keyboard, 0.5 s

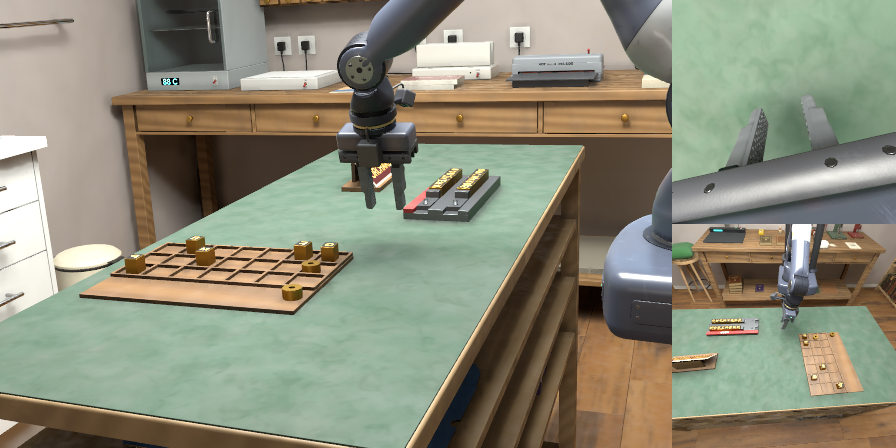R 58 313 1267, 10 97 22, 93 -1 -38, 37. Base. Camera 1243, -2 26 96, 100 6 0

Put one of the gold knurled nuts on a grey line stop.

> a91 f4 s112 k10 j4
